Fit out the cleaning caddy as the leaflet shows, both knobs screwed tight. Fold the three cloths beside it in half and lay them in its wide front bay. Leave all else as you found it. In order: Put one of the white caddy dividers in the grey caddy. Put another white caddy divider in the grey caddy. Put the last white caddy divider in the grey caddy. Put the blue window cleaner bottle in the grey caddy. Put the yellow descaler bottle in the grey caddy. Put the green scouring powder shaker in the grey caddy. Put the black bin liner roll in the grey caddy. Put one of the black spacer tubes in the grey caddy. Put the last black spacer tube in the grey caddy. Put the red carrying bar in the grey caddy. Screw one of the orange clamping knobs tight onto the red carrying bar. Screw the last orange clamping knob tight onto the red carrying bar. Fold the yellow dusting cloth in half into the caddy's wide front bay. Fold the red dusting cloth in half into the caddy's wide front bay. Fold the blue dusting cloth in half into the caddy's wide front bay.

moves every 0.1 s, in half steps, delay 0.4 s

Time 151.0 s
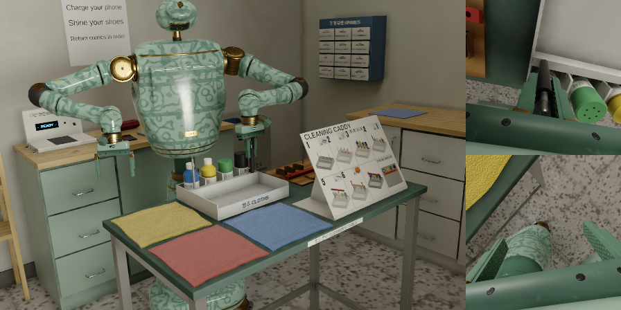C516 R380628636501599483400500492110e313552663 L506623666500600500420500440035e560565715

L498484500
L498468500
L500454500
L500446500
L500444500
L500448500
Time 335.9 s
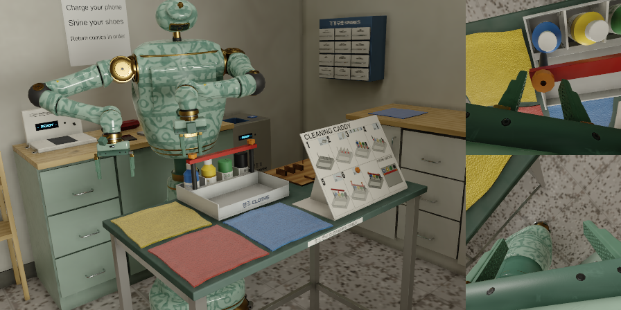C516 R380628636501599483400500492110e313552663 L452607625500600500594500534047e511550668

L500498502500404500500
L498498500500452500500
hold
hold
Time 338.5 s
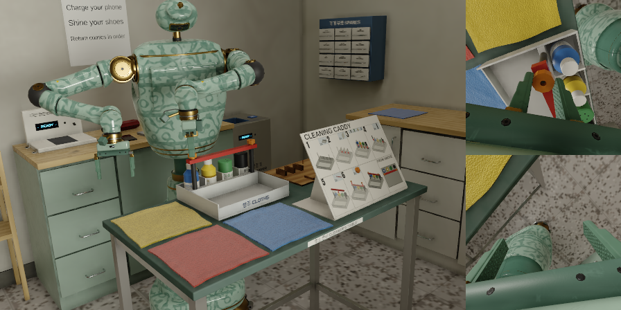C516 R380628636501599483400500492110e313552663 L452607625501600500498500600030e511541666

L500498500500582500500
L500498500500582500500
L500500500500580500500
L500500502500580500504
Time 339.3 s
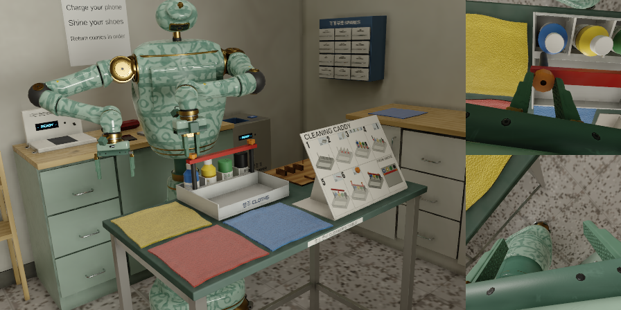C516 R380628636501599483400500492110e313552663 L452607625500600499592500540029e512549668

L500498500500580498500
L500498500500582500500
L500498500500582500500
L500498500500582498500
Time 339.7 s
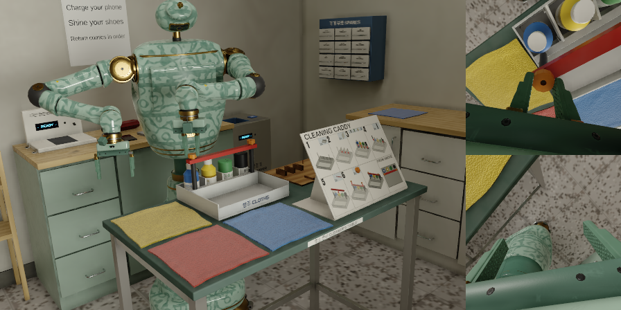C516 R380628635501599483400500492110e313552663 L452607625500600500598500481029e511554668

L500498500500582498500
L500498500500582500500
L500498502502582500500
L502498502500564498500
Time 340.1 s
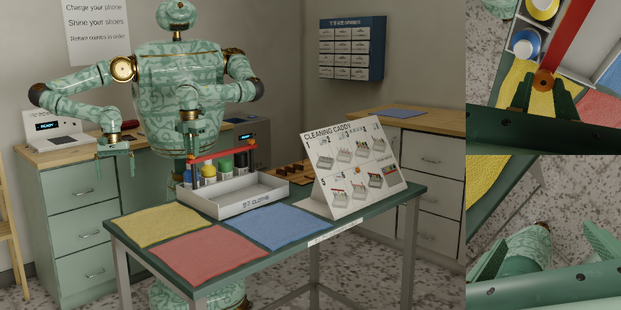C516 R380628636501599483400500492110e313552663 L452607625499600500571500429029e510557669

L500498502500532500500
L500498502500508500500
hold
hold
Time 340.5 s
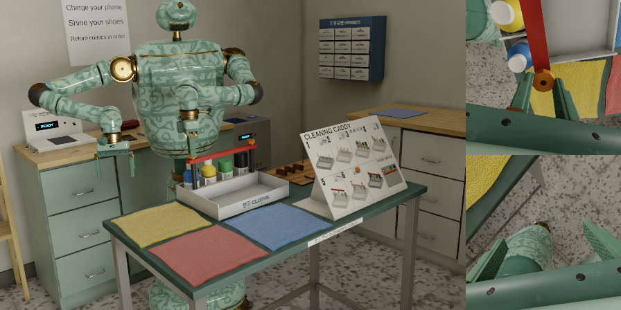C516 R380628636501599483400500492110e313552663 L452607625499600500519500402029e509560670

L500500502500500500518
hold
hold
L500498500
hold
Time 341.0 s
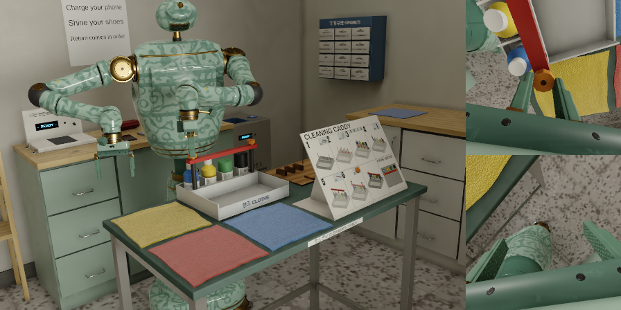C516 R380628635501599483400500492110e313552663 L452607625499600500512500401029e509561670

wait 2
L500500502500474500500
L500500500500426500500
L500498500498390500500
L500498500498378500500
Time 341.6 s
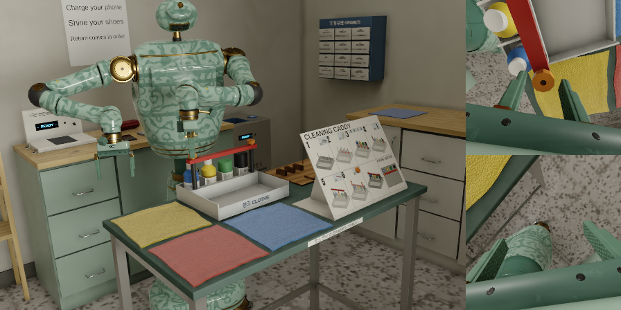C516 R380628636501599483400500492110e313552663 L452607625499600500511500401047e509561670

L500498502498376500500
L500500502500378500500
L502500500500380500500
L502498500498378500500
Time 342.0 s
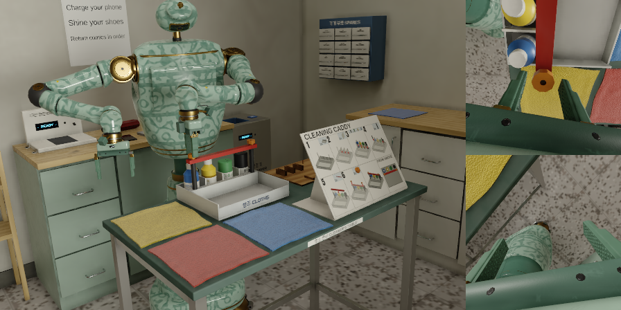C516 R380628636501599483400500492110e313552663 L452607625500600500554500416047e510558669

L500498502498376500500
L500498502498378500500
L500498500498378500500
L500498500500378502500
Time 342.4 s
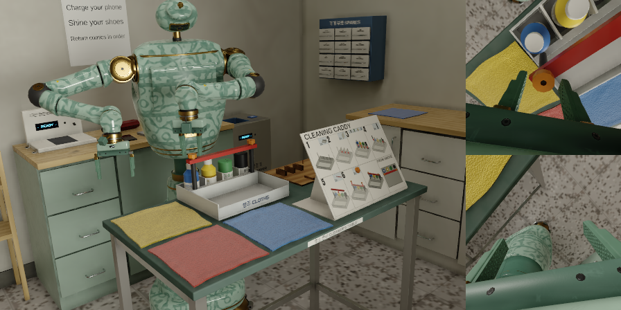C516 R380628636501599483400500492110e313552663 L452607625500600500599500490047e511552668

L500498500500376502500
L500498502500376500500
L500498500500404500500
L500498500500452500500
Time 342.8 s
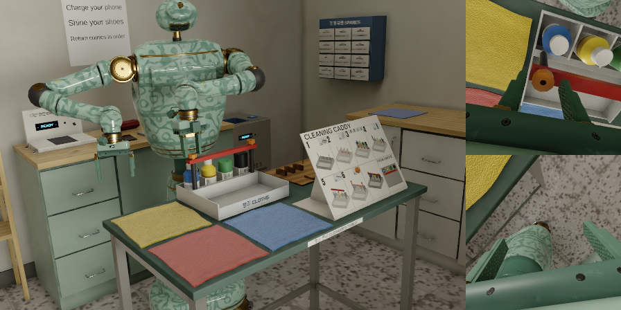C516 R380628636501599483400500492110e313552663 L452607625501600499570500572047e511546667

L500500502
hold
hold
hold
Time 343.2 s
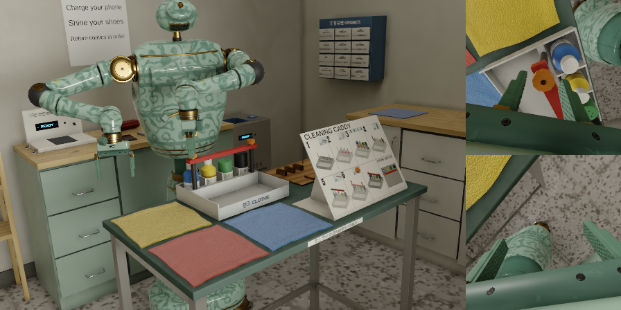C516 R380628636501599483400500492110e313552663 L453607625501600501493499600047e511540666

L498498500500500500494
hold
L500498502500500500494
L500500502
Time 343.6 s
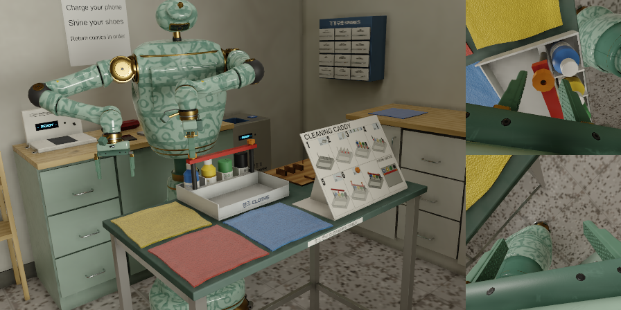C516 R380628636501599483400500492110e313552663 L453607625501600501488499599047e511540666

L500500500500500500494
L500500500
L500500500498500500494
hold
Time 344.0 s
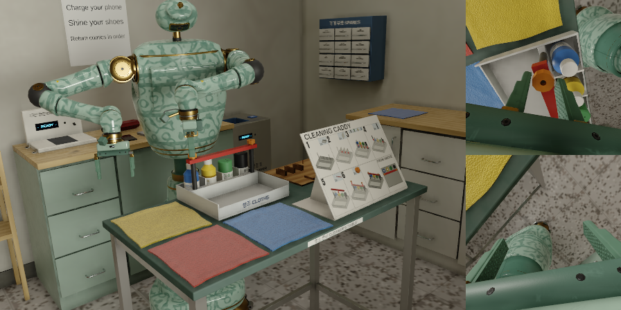C516 R380628636501599483400500492110e313552663 L452607625501600501488499599035e510540666

hold
L500500500500500500500
hold
hold
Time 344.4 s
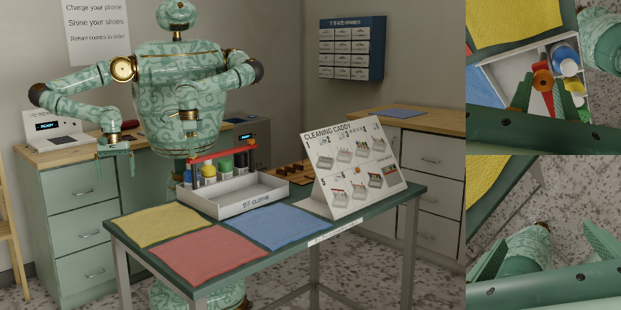C516 R380628636501599483400500492110e313552663 L452607625501600501488500599029e511540666

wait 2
L500500502500518500500
L500500502500550500500
L500500500502574500500
L500500500502582500500
L500498500500580500500
L500498500500580500500
L500498500502580500500
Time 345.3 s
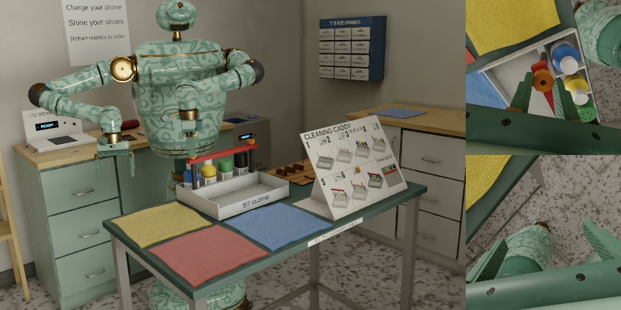C516 R380628635501599483400500492110e313552663 L452607625501600500504500600029e511541666

L502498502502582500500
L502498502500582500500
L502498502500582498500
L502498502500582498500
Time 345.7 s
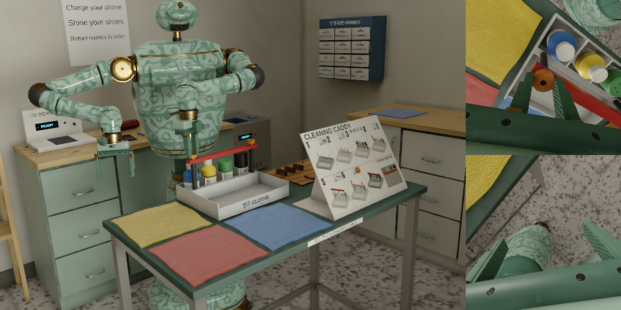C516 R380628636501599483400500492110e313552663 L452607625501600500560500580029e511546667

L500498502500582500500
L500498502502582500500
L500498502500486500500
hold
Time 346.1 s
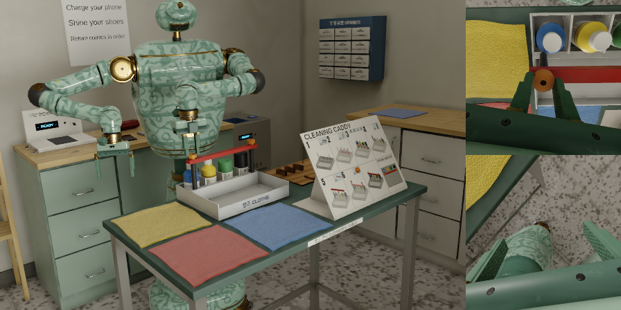C516 R380628635501599483400500492110e313552663 L452607625501600499594500533029e512550668

hold
hold
hold
L500498502500500500518
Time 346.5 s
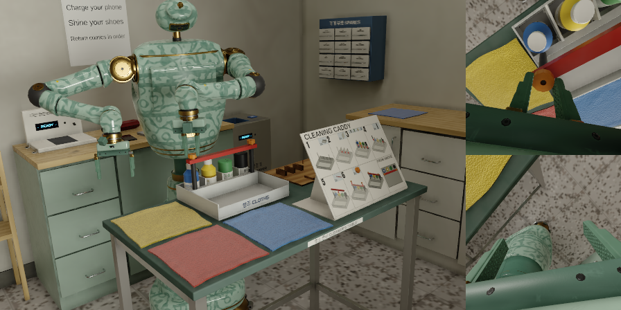C516 R380628635501599483400500492110e313552663 L452607625500600499600500499029e511552668

hold
hold
L500500500
hold
hold
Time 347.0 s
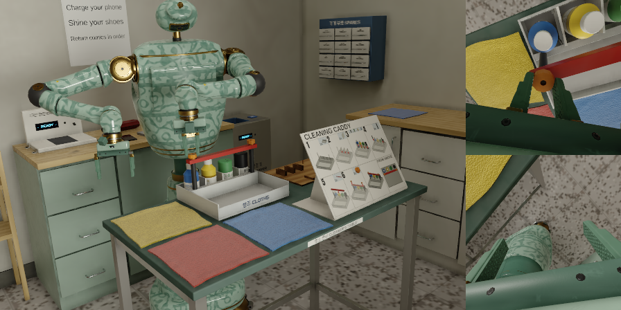C516 R380628636501599483400500492110e313552663 L452607625500600499600500509038e511551668

hold
L500500502500476500500
L500500502500430500500
L500498500498398500500
L500498500498388500500
L500498500500386500500
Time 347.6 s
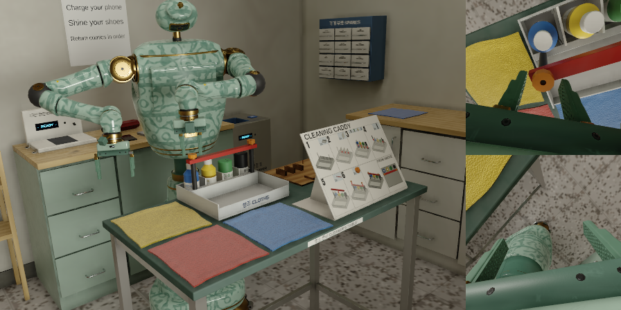C516 R380628636501599483400500492110e313552663 L452607625500600499600500509047e511551668

L502498500500410500500
L502498500500454500500
hold
hold
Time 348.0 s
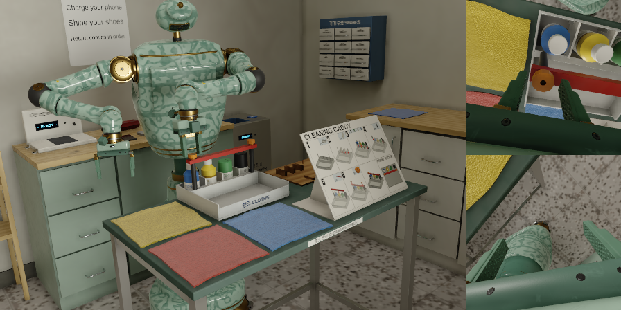C516 R380628636501599483400500492110e313552663 L452607626501600499575500566047e511547667

hold
hold
L498500502500500500494
hold
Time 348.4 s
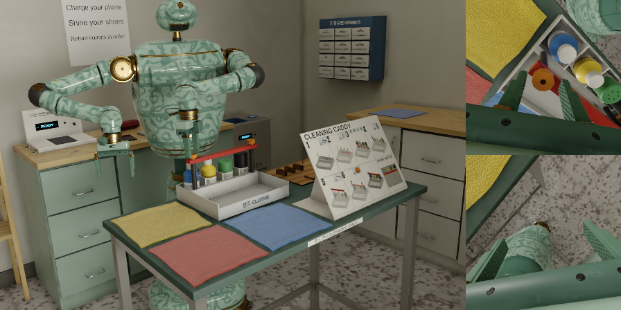C516 R380628636501599483400500492110e313552663 L453607625502600500541499591047e511544667

L500498500500500500494
L500498500
L500498500498502500494
hold
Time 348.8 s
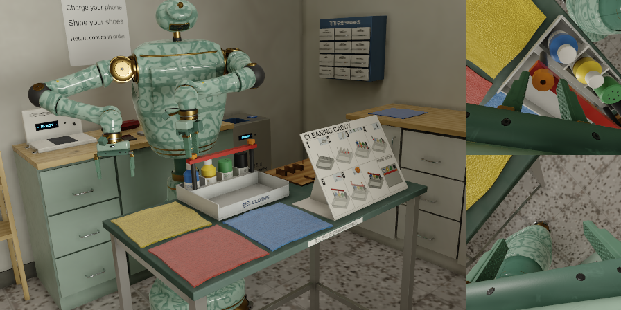C516 R380628636501599483400500492110e313552663 L453607626502600500541499591041e511544667

L500500502500500500494
hold
hold
hold
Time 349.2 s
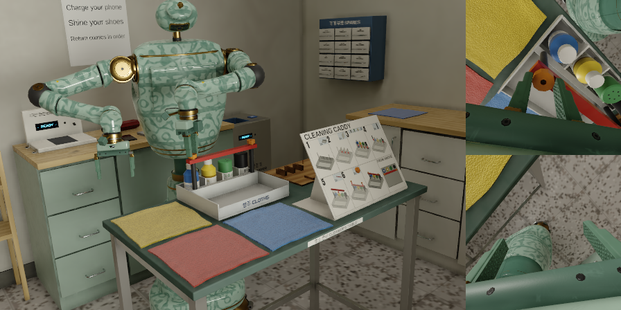C516 R380628636501599483400500492110e313552663 L453607625502600500542500591031e511544667

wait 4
L500500500
hold
hold
hold
L500500500500504500500
L500498500500514500500
L500498500500522500500
L500498500500524500500
L500498500500522500500
L500500500500522500500
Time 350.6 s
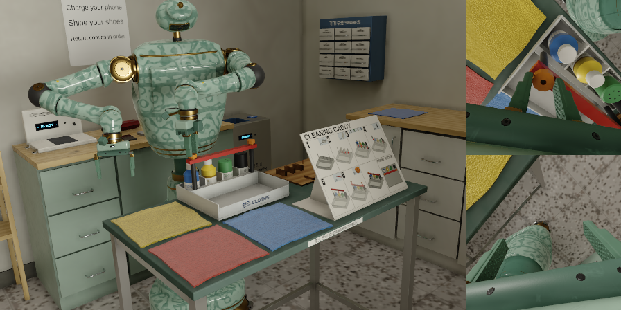C516 R380628636501599483400500492110e313552663 L453607625501600500544499590031e511544667

L500500500500522500504
L500500500500496500500
hold
L500500500500492500504
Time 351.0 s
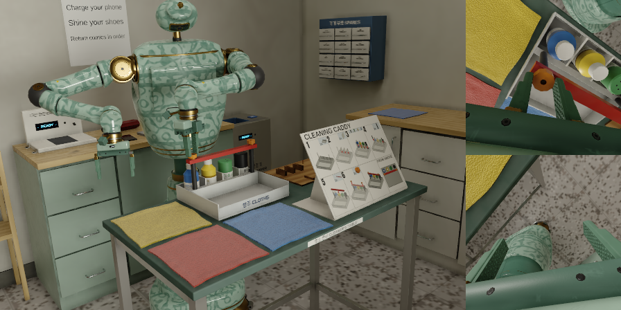C516 R380628636501599483400500492110e313552663 L453607625501600500558499582030e511545667

hold
hold
L500500500500500500518
hold
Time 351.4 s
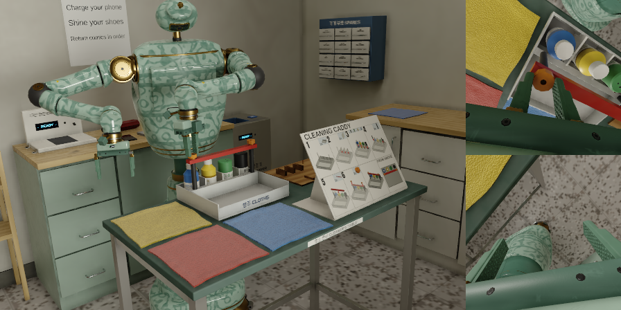C516 R380628636501599483400500492110e313552663 L452607625501600500559499581029e511545667

hold
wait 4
L500498502500496500500
hold
hold
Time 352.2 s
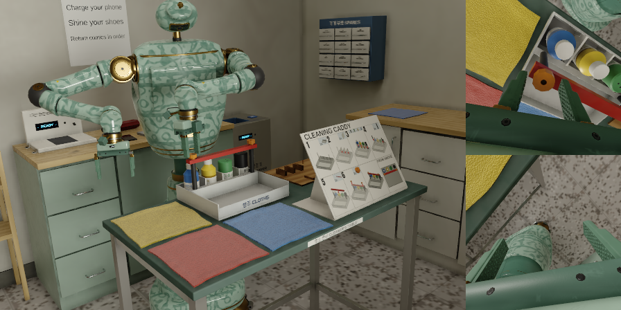C516 R380628636501599483400500492110e313552663 L452607625501600500559499581047e511545667

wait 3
L500500500500500500460
L500500500500500500460
L500500502500500500471
hold
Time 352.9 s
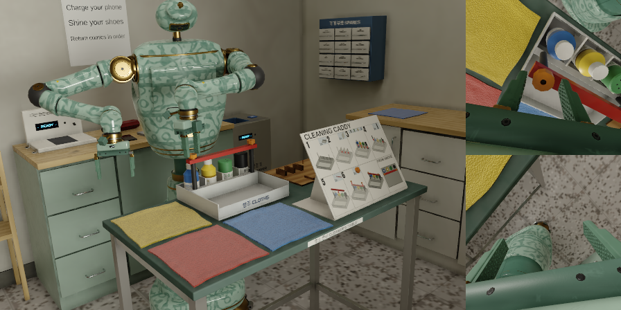C516 R380628636501599483400500492110e313552663 L453607625501600500557499582047e511545667

hold
hold
hold
hold
hold
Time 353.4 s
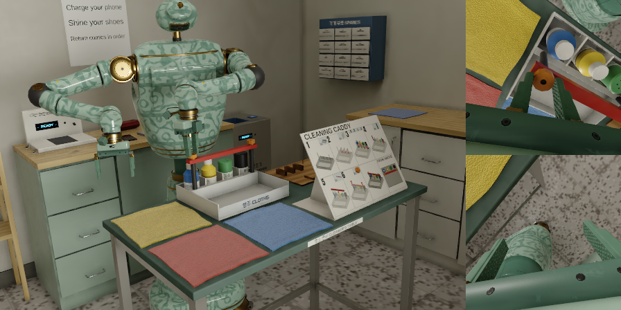C516 R380628636501599483400500492110e313552663 L453607625501600500557499582029e511545667

hold
L500498500
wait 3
L500498500500504500500
L500498500500514500500
L500498500500522500500
L500498500500524500500
L500498500500522500500
L500498500500518500500
L500498500500514500500
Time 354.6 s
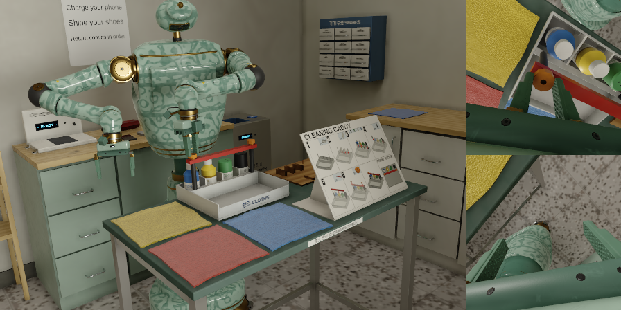C516 R380628636501599483400500492110e313552663 L453607625501600500562499579029e511545667

L500500500500512500500
L500500500500510500500
L500500502500510500500
L500500502500510500500
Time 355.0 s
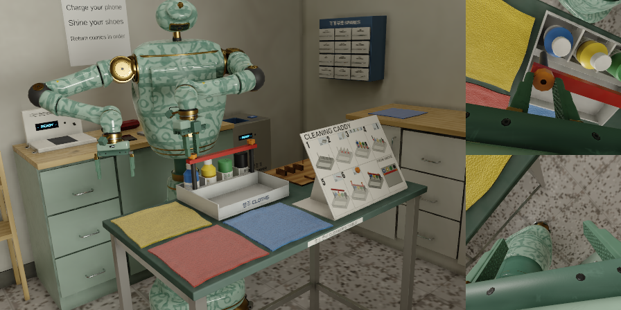C516 R380628636501599483400500492110e313552663 L453607625501600500571499570029e511546667

L500500502500510500500
L500500502500510500500
L500498502500498500500
hold
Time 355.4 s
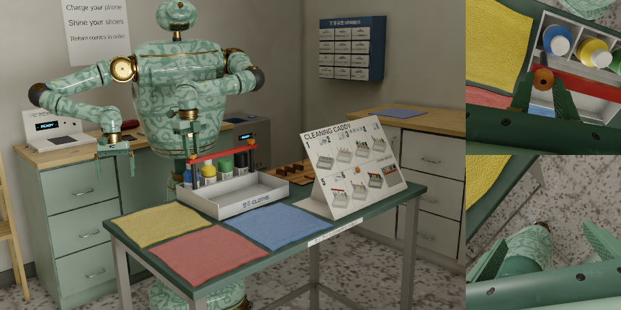C516 R380628636501599483400500492110e313552663 L453607625501600500575499566029e511547667

hold
L500498502500498500500
hold
L500498502500498500519
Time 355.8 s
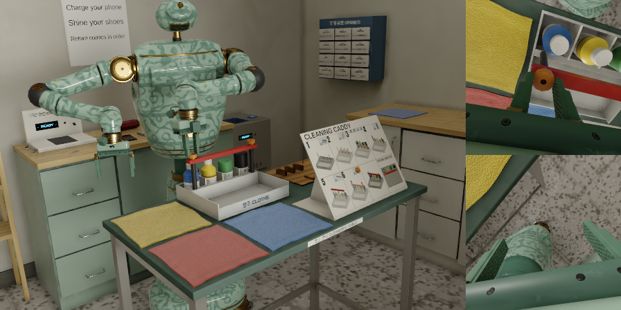C516 R380628635501599483400500492110e313552663 L453607625501600500576499564029e511547667

hold
hold
L500500500
hold
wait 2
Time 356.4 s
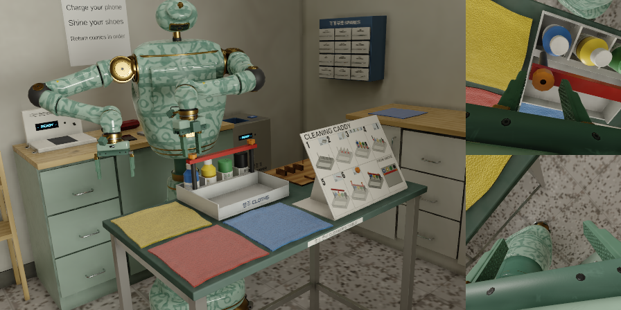C516 R380628636501599483400500492110e313552663 L453607625501600500576499565048e511547667

L500486502
L500472502
L500462500
L502462500500500500503
L505466503
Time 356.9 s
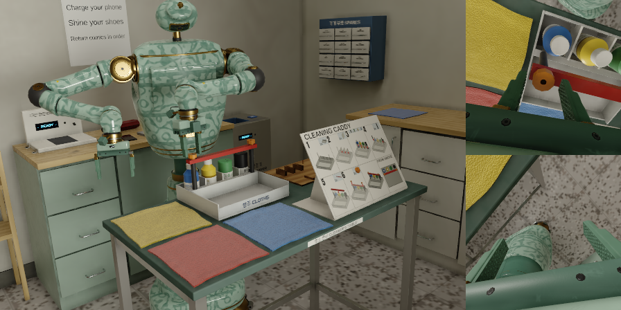C516 R380628636501599483400500492110e313552663 L453607625501600500576499565048e511547667

L509472504500498500500
L511482504500494500500
L513488504500488500500
L518492507500480500500
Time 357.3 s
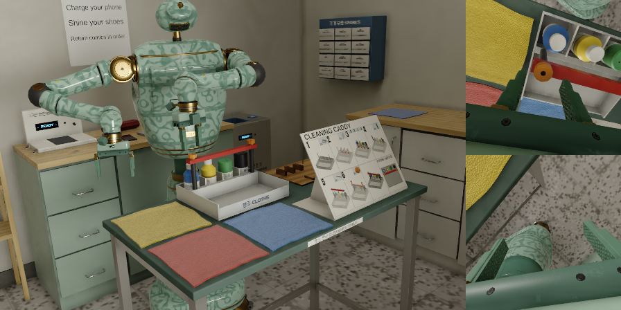C516 R380628636501599483400500492110e313552663 L453600625501600500576499565051e512543667

L522494508500476500500
L528496509500472500500
L535496512500470500500
L537496513500468502500
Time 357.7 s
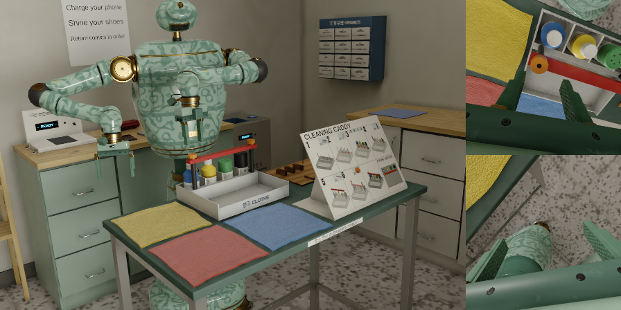C516 R380628636501599483400500492110e313552663 L455596626501600500571499570051e514539667

L539496513500468502500
L539498511500466500500
L537498511500466500500
L537498513500466500500
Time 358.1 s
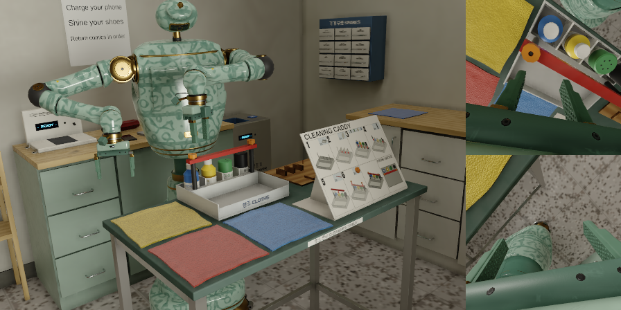C516 R380628636501599483400500492110e313552663 L462595628501600500555500583051e520537669

L537496513500468500500
L539496513500468500500
L539496513502466502500
L539498511502466502500
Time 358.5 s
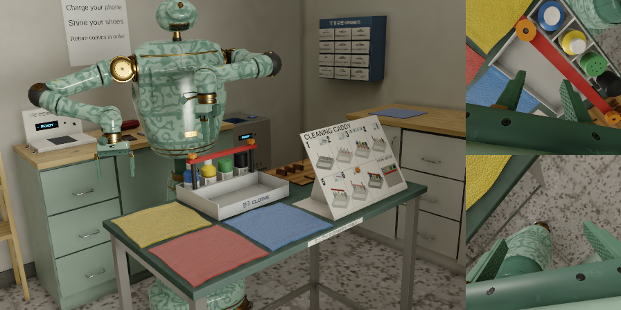C516 R380628636501599483400500492110e313552663 L470595630501600500533500594051e528534672

L537498511500468500500
L537496511500468500500
L535496512500468500500
L532498510500472500500
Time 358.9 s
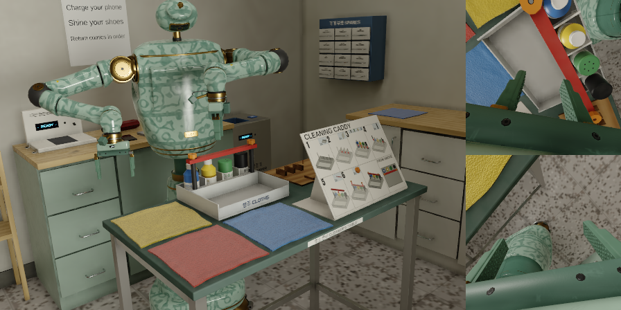C516 R380628636501599483400500492110e313552663 L478594633500600500509500600051e535532676

L528498509500476500500
L526498509500478500500
L524498508500480500500
L520498507500484500500
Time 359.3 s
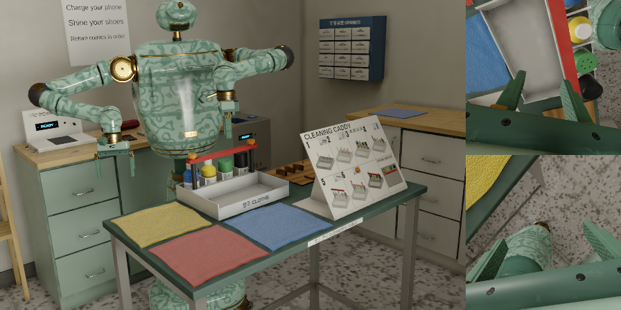C516 R380628636501599483400500492110e313552663 L486594635500600500485500599051e540530680

L515498505500488500500
L511498504500490500500
L507498503500492500500
L505498503
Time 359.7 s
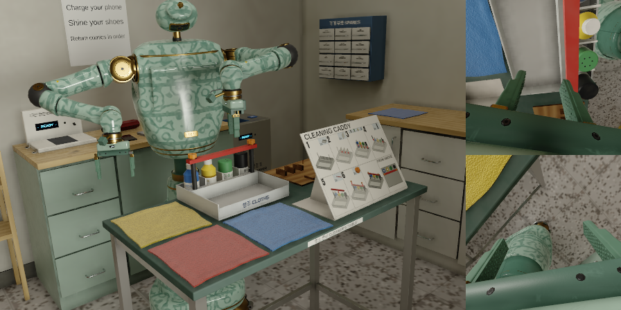C516 R380628636501599483400500492110e313552663 L491594636500600500470500595051e545528684

L502500502
hold
hold
hold
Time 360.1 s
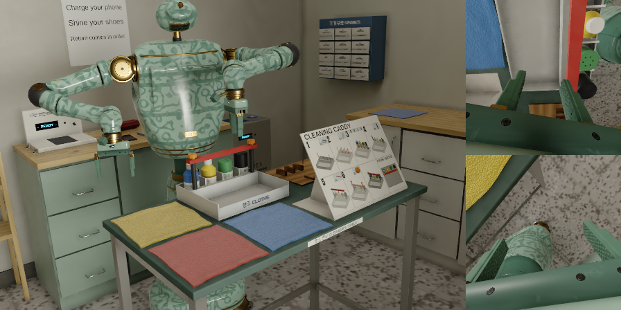C516 R380628636501599483400500492110e313552663 L493593637500600500463500593051e546528685

B500497501
B500493502
B500487504
B500481506
B500476507
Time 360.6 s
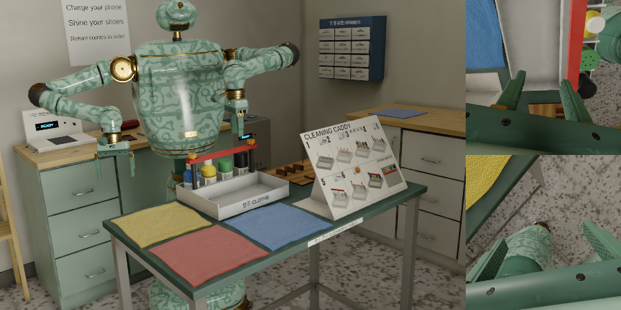C516 R380628636501599483400500492110e313552663 L493594637500600500463500593051e546528685

B500472509
B501467510
B501462512
B500459513
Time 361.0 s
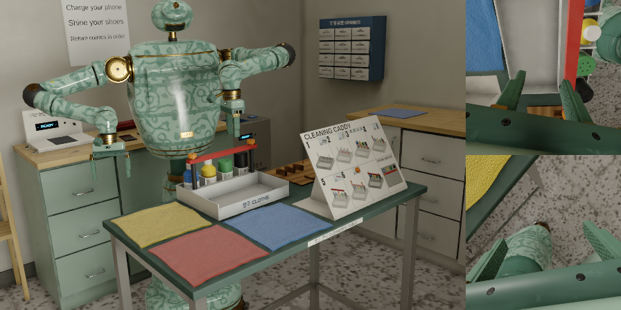C516 R376628633502599483400500490110e309552660 L489594635500600500462500593051e542528685

B500455514
B501452515
B501449516
B501447516
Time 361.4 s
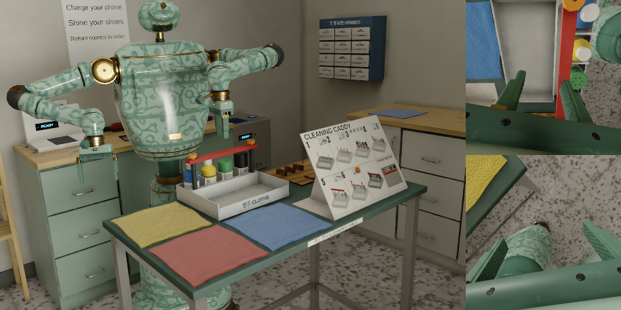C516 R366628625502599483401500487110e298552651 L478594632500600500459500591051e531528683

B501446516
B501443517
B501443518
B501444518
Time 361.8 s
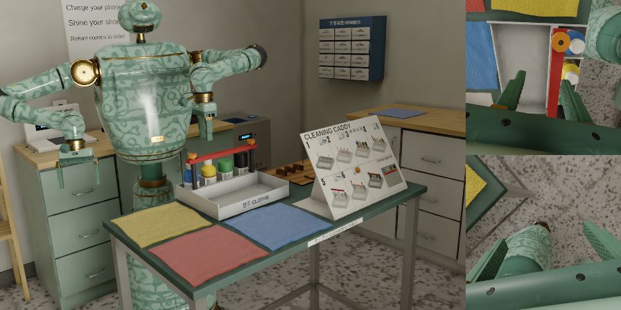C516 R351628614503599483402500483110e283552637 L464594626500600500455500589051e514528679

B500445517
B500447516
B501449516
B501451515
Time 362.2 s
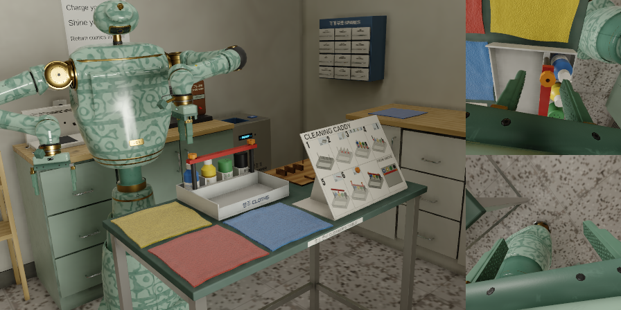C516 R335628601504599483403500478110e267552621 L447593618500600500451500587051e495528674

B501453515
B501456514
B500460512
B500463511
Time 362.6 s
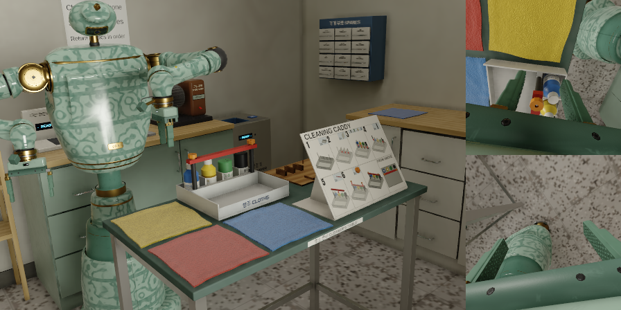C516 R321628588505598483404500473110e251552604 L432593610500600500447500585051e477528669

B500468510
B500473508
B500478507
B500484505
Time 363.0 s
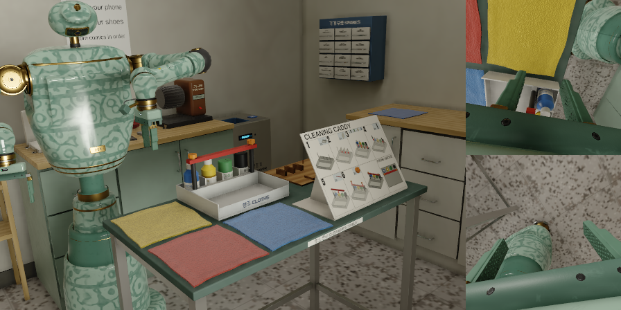C516 R310628576505599484405500469110e239552589 L420594603500600500443500582051e462528663

B500489503
hold
B500497503
B500495507
